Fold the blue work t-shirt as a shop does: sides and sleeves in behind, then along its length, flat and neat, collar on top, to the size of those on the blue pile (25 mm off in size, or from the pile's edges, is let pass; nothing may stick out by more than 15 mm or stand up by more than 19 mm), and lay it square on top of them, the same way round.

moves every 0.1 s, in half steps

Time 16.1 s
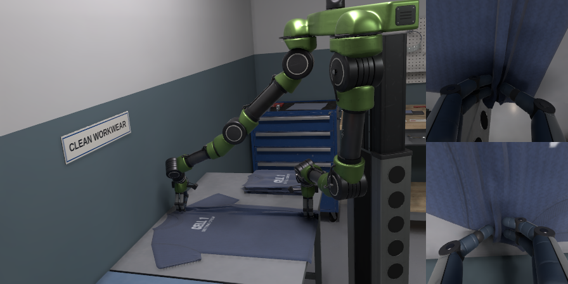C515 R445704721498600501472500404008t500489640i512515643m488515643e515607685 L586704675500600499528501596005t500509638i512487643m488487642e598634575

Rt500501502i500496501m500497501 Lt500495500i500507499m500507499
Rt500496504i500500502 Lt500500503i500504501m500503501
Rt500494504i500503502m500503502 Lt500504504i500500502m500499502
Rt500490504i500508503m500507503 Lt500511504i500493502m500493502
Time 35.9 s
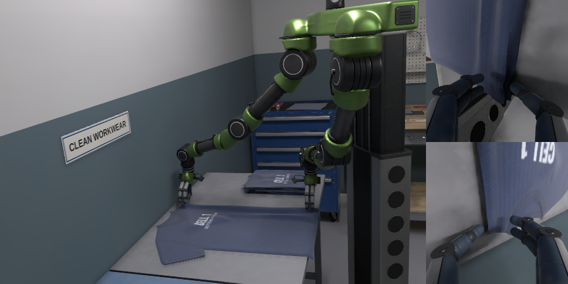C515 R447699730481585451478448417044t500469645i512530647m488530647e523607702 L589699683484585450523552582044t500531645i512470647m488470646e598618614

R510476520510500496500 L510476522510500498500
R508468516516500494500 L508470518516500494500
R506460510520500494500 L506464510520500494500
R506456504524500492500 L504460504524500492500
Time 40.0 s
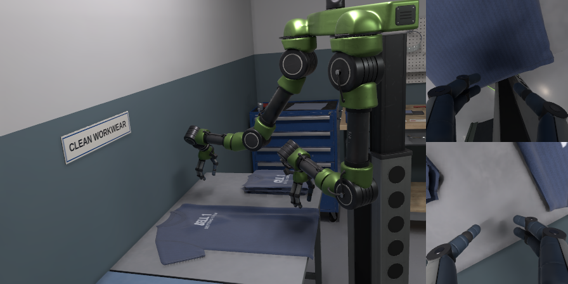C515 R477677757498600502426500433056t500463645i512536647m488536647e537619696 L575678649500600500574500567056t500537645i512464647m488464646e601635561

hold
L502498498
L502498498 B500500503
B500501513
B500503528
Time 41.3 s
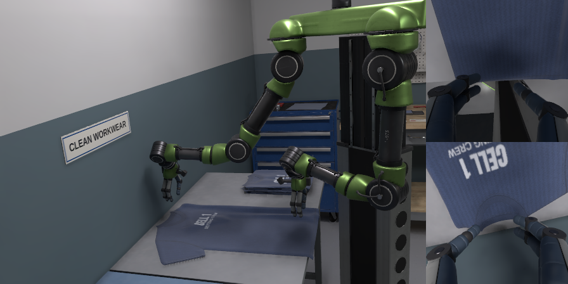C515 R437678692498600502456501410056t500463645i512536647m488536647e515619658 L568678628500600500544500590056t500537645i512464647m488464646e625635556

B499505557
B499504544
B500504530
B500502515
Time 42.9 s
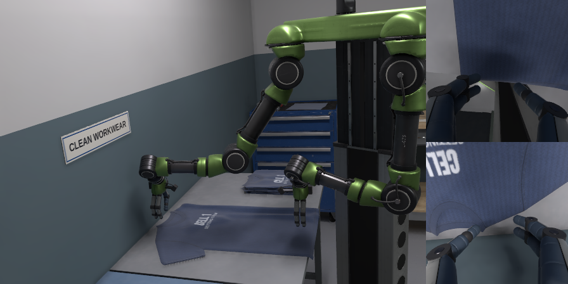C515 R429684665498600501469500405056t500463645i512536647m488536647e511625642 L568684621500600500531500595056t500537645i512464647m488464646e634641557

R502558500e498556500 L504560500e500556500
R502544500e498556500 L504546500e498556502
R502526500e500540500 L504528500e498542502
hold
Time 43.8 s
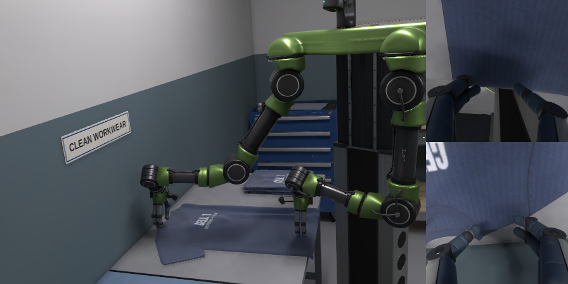C515 R429693665498600501469500405056t500463645i512536647m488536647e511635642 L568693621500600500531500595056t500537645i512464647m488464646e634651557

R502516498 L500516498
R502518498 L500520498
R502520498 L500522498
R502522500 L502524498
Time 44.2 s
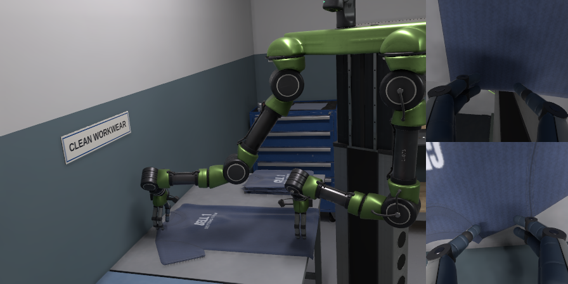C515 R429696665498600501469500405056t500463645i512536647m488536647e511635642 L568696620500600500531500595056t500537645i512464647m488464646e634651557

R500524500 L502524498
R500524500 L502526498
R500522500 L500524498
R502522500498500500500 L500524498
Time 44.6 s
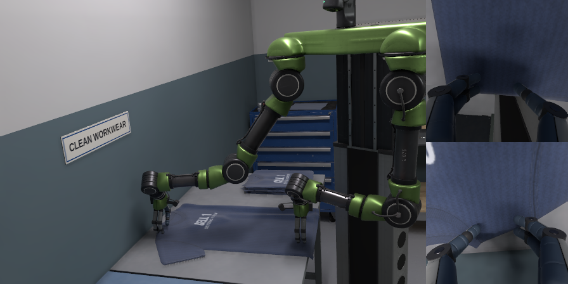C515 R428700665498600501469500405056t500463645i512536647m488536647e510634642 L568700620500600500531500595056t500537645i512464647m488464646e635651556

R502518500 L500520498
R502516500 L500518500
R502514500500500500500 L502514500
R502512500 L502512500
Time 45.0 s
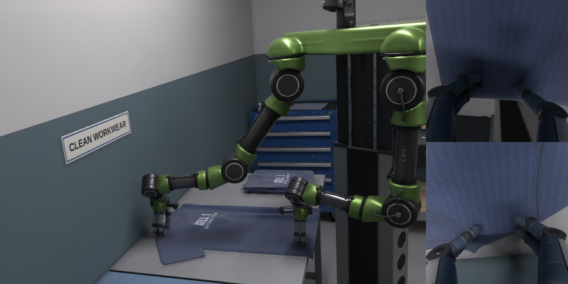C515 R428703665498600500469500405056t500463645i512536647m488536647e509634643 L567703620500600500531500595056t500537645i512464647m488464646e635651556

hold
L502506500
R504504502t500506500i500496500m500495500 L502506502t500494500i500505500m500504500
R504504504t500514498i500490499m500490499 L504504504t500487498i500510499m500510499
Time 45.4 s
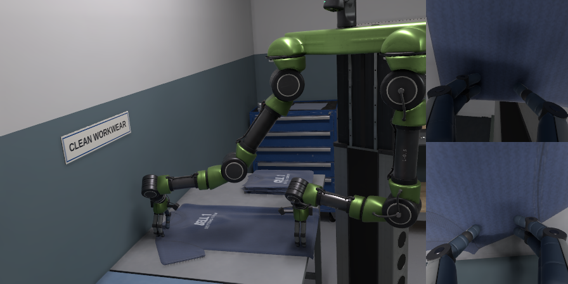C515 R428704665498600500469500405055t500463645i512536646m488535647e509633643 L567704620500600500531500595055t500537645i512464646m488465646e634650557

Rt500523494i500482497m500482496 L504504504t500477494i500518497m500518497
R506504506t500528490i500477494m500477494 L504504506t500471490i500524494m500523494
R506502506t500520494i500482496m500482496 L504504506t500480494i500518496m500518496
R506500506t500509498i500490498m500491498 L506500506t500491498i500510498m500510498
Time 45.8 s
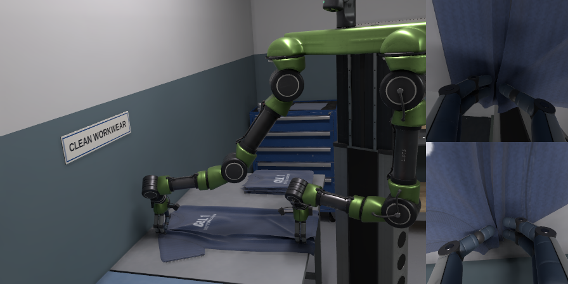C515 R428705665498600500469500405007t500490638i512515642m488514642e509634643 L567704621500600500531500595006t500509638i512486642m488486642e634651557

R504496506t500497503i500500502m500501502 L506500506t500503503i500499501m500499502
R504498506t500488505i500508503m500509503 Lt500512506i500492504m500491504
R504498506t500483506i500512504m500513504 L504500506t500518506i500487504m500487504
R504500506t500486505i500509503m500509503 L504500506t500514505
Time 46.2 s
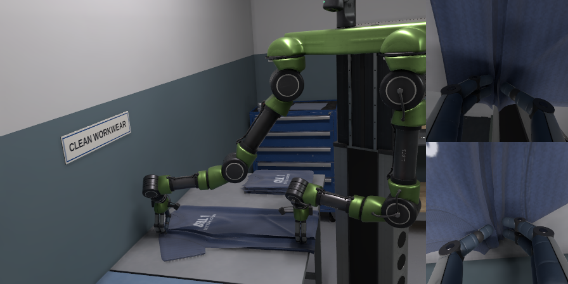C515 R429704666498600500469500405014t500485642i512517644m488517644e509634643 L568704622500600500531500595013t500514642i512484644m488484644e634651557

R504500506t500489504i500508503m500506502 L504502506t500510503i500491503m500491503
R506502506t500495502i500504502m500502501 L504502506t500504502i500496502m500496502
Rt500504499i500498500m500496499 L504504504t500495499i500503500m500503500
R506504506t500513496i500491498m500490498 L504504504t500487496i500510498m500509498
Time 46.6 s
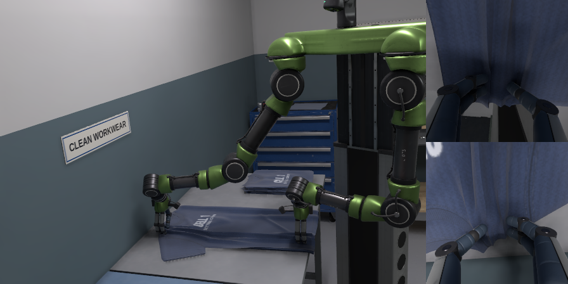C515 R429704667498600501469500405031t500475645i512523646m488523646e510634644 L568704623500600500531500595030t500525645i512477646m488477646e634650557

Rt500523491i500483494m500483494 L504504506t500478491i500517495m500517495
R506502506t500527487i500478492m500478492 L506504506t500473487i500522492m500522492
R504500506t500521490i500481493m500482493 L506502506t500481491
R504498506t500512495i500487496m500487496 L506500506t500490497i500511497m500511497
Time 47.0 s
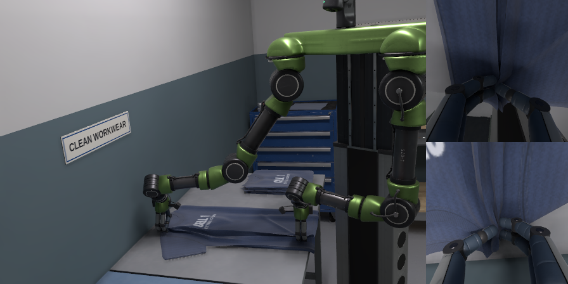C515 R429704668498600500469500405001t500493639i512511642m488511643e510634644 L568704624500600500531500595000t500506638i512490643m488490643e634651557

R504498506t500511496i500489497m500489497 L504500506t500493499i500509498m500508498
R506498506t500513495i500488496m500488496 L504500506t500491497i500510497m500510497
R506500506t500514494i500487495m500487495 L504500506i500511496m500511496
R504500506t500517491i500484493m500484493 L504502506t500490496
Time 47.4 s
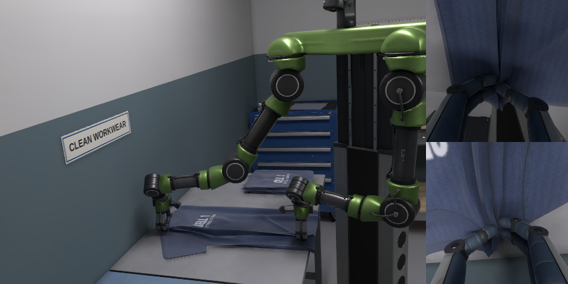C515 R430704669498600500469500405001t500493641i512511644m488510644e510634644 L569704624500600500531500595000t500506640i512491644m488491644e634651557

R504500506t500517491 L504502506i500512496m500512496
hold
L504502504m500511496
Lt500491497i500510496m500510496
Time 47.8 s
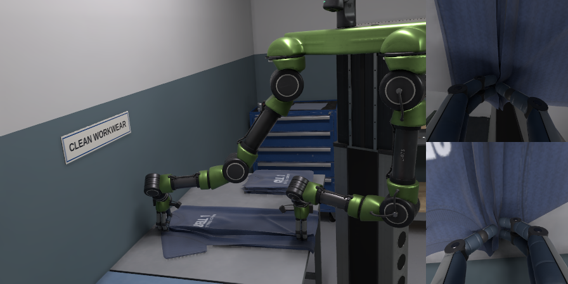C515 R430704670498600500469500405000t500493641i512510644m488510644e511635645 L569704625500600500531500595000t500506641i512491645m488491645e633651557

Rt500520489i500481492m500481492 Lt500487494i500514494m500513494
Rt500520488i500481491m500481491
Rt500521488 Lt500480488i500520490m500519490
Ri500480491m500480491 Lt500479487i500521489m500521489
Lt500479487i500521489
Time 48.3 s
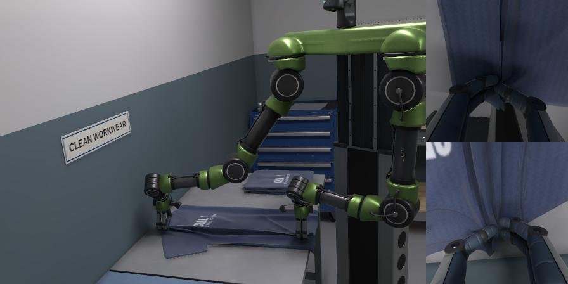C515 R430704670498600500469500405000t500493641i512510644m488510644e511635645 L569704625500600500531500595000t500504640i512494644m488492645e633651557

Rm500480490
Rt500522487
Ri500480490
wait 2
R502500502 L502500498t500484490i500515492m500516491
R502498502 L502498498t500500499i500500499m500502498
R504496504 L502494500t500520504i500483502m500484501
R504494504 L502492500t500527505i500477502m500478502
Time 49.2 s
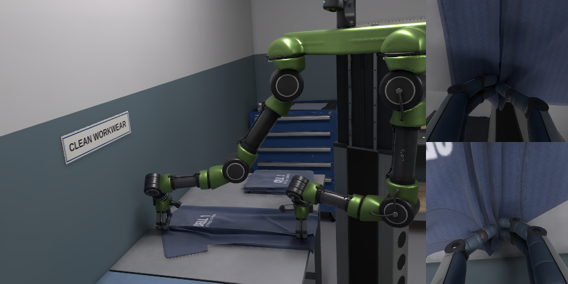C515 R430704670498600500469500405000t500492641i512510644m488510645e511635645 L569704625500600500531500595000t500506640i512492644m488491644e633651557

R504492504 L502490500t500529505i500475502m500478502
R504490504 L500488500t500516502i500487501m500488501
R504488504 L500486500t500505501i500496501
R504488504 L500486500t500499500
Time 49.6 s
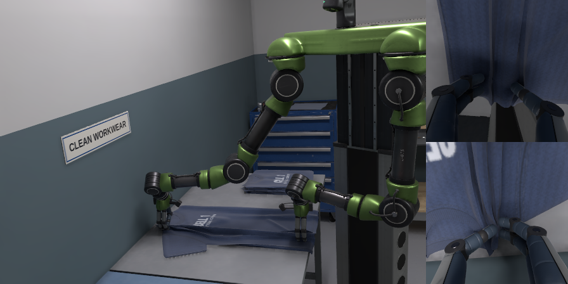C515 R430703671498600500469500405000t500492641i512509644m488509645e511635645 L569702625500600500531500595044t500532645i512470647m488471646e633651558

R504488502 L502486500
R502488502 L502486500
R502490502 L502486500t500499500
R504490504 L502488502
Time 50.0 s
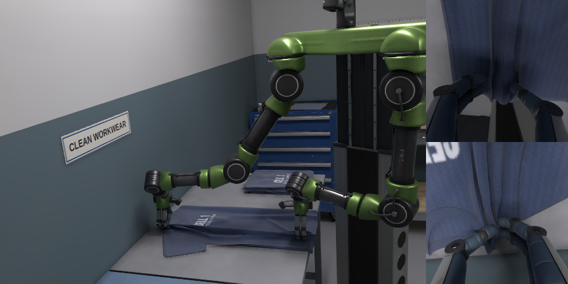C515 R430701671498600500469500405000t500492641i512509644m488509645e512635645 L569700625500600500531500595042t500531645i512471647m488471646e633651558

R504492504 L502490500
R504492504 L502492500
L502494500
hold
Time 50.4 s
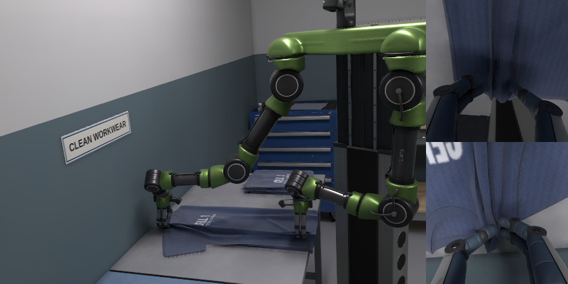C515 R431700672498600500469500405000t500492641i512509644m488509645e512635645 L569698626500600500531500595042t500530645i512471647m488471646e633651558

L502498500
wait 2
L502502500
L502506500
L502512500
L504514500
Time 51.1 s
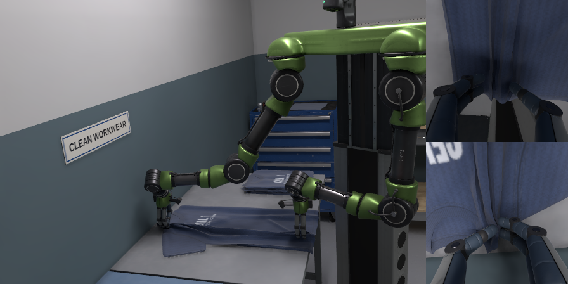C515 R431700672498600500469500405000t500492641i512509644m488509645e512635645 L568699626500600500531500595042t500530645i512471647m488471646e633651558

L504516500
L504516500
L502518500
L502518498
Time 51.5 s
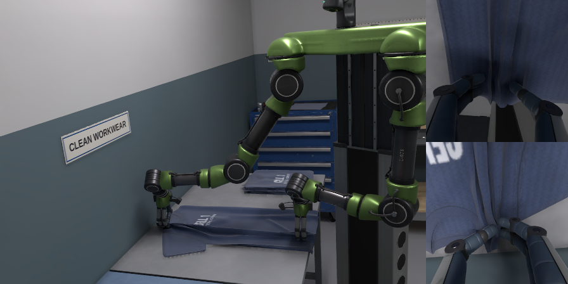C515 R431700672498600500469500405000t500492641i512509644m488509645e512635645 L569702626500600500531500595042t500530645i512471647m488471646e633651558

L502516498
L504512500
hold
hold
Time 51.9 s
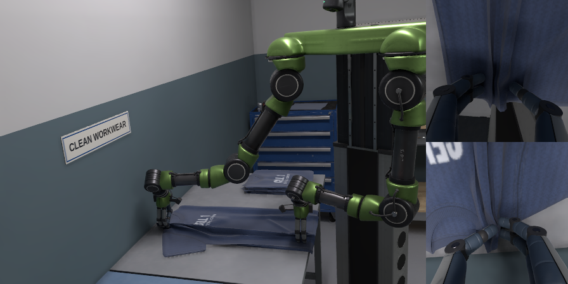C515 R431700672498600500469500405000t500492641i512509644m488509645e512635645 L569704626500600500531500595042t500530645i512471647m488471646e633650558

Lm500500501
hold
Lt500497499i500503499m500502500
Lt500489497i500508498m500508498
Lt500483495i500514497m500513497
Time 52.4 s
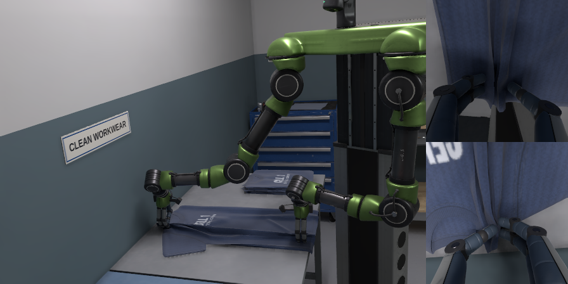C515 R431700672498600500469500405000t500492641i512509644m488509645e512635645 L569704626500600500531500595037t500527644i512473646m488473646e633651558

Lt500484495i500513497m500513497
L502502498t500491498i500509499m500508499
Lt500499501i500503500m500503500
Lt500503503i500500502m500500502
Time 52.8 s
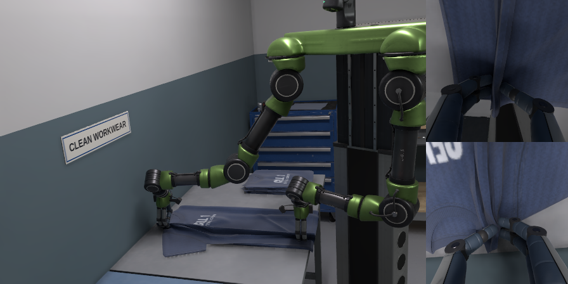C515 R431700672498600500469500405000t500492641i512509644m488509645e512635645 L569704625500600500531500595012t500514641i512485644m488484644e633651558

Lt500504503i500499502m500498502
Lt500503502i500498502
Lt500505502i500495502m500495502
Lt500508502i500492502m500492502
Lt500509502i500491502m500491502
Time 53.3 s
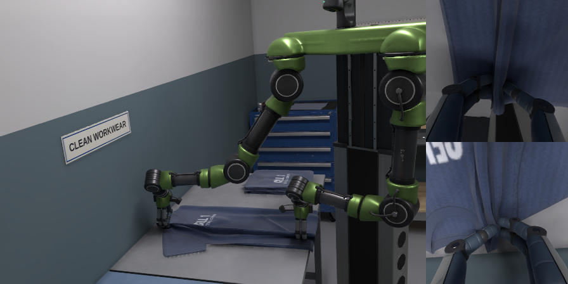C515 R431700672498600500469500405000t500492641i512509644m488509645e512635645 L569704625500600500531500595019t500519645i512483645m488482645e633651558

Lt500508501i500491501m500491501
Lt500506500i500491501m500492501
Lt500505500i500492501
Lm500495501
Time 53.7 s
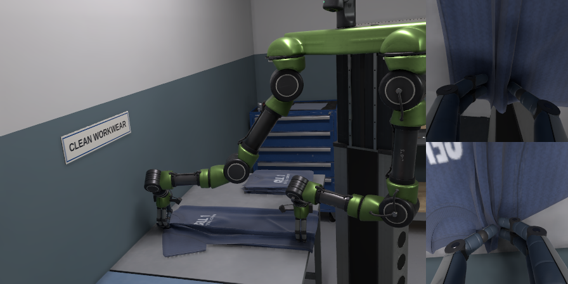C515 R431700672498600500469500405000t500492641i512509644m488509645e512635645 L569704625500600500531500595033t500527645i512476646m488476646e633651558

Lt500497499i500501500m500501500
Lt500485496i500510498m500510498
Lt500475491i500519495m500518495
Lt500473488i500522493m500521493
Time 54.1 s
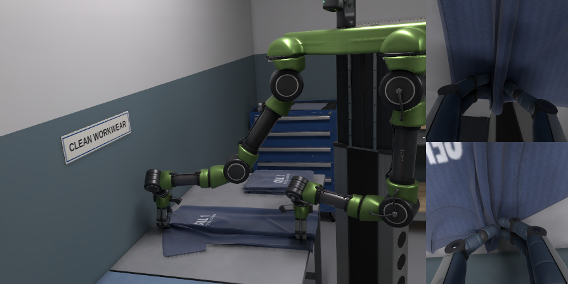C515 R431700672498600500469500405000t500492641i512509644m488509645e512635645 L569704625500600500531500595016t500516642i512483644m488483644e633651558

Lt500480491i500518494m500517494
Lt500492498i500509498m500509498
Lt500497501i500505500m500505500
Lt500499501i500503500m500503500
Lt500498501i500504500m500504500
Lt500499501i500503500m500503500
Lt500493498i500507498m500507498
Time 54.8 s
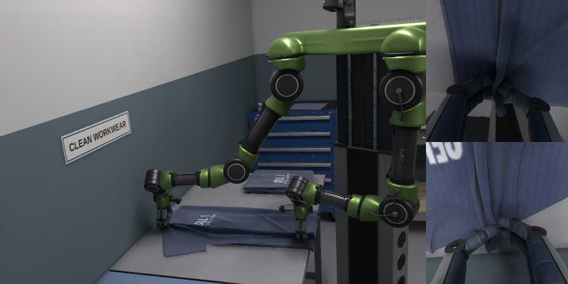C515 R431700672498600500469500405000t500492641i512509644m488509645e512635645 L569704625500600500531500595002t500509641i512490645m488489644e633651558

Lt500493498
Lt500489495i500511495m500511495
Lt500489495
Lt500481490i500518492m500518492
Lt500479487i500520490m500520490
Lt500478487i500521490
Lm500521490
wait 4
R504492504 L504496506
R506486510 L506488512502500500500
R508480516 L510480518504500498500
R510476520502500500500 L512474522506500498500
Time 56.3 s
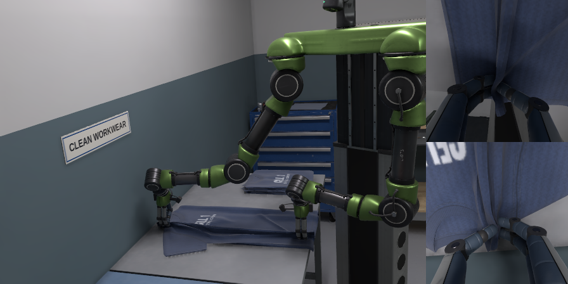C515 R431699673498600500469500405000t500492641i512509644m488509645e512636646 L569703627500600501531499595000t500507641i512490645m488490645e633651558

R510474524 L512470524506502498500
R510470526 L512466526506502498500
R510468528 L512464528506500498500
R510466528502500498500 L514462530508500498500
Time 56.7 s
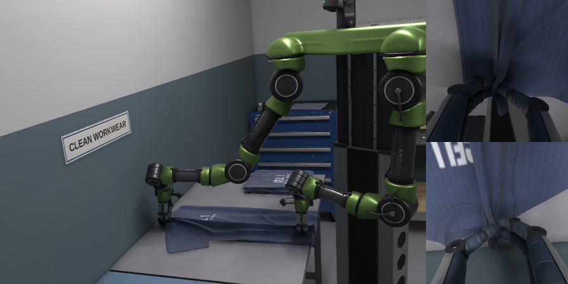C515 R432696676498600501469501405000t500492641i512509644m488509645e513636647 L571699630501600504531496595000t500507641i512490645m488490645e632650559

R512466530 L516462530508500498500
R512464532 L516460532508500496500
R512464532 L516460532508500496500
R512464532502500500500 L516458534508500496500
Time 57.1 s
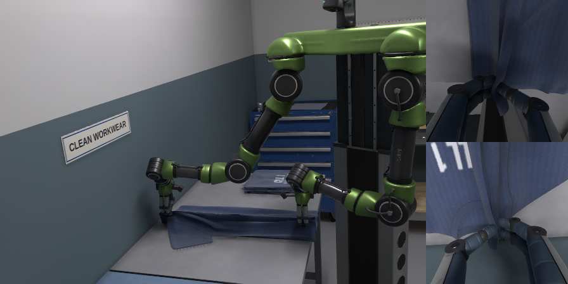C515 R433690681499600502469502405000t500492641i512509644m488509645e514636648 L573693635503600508531492595000t500507641i512490645m488490645e631650560

R512464530 L514460532508500498500
R510464530 L514460532510500498500
R510466528 L514462530508500498500
R510466528502500500500 L516464530508500498500
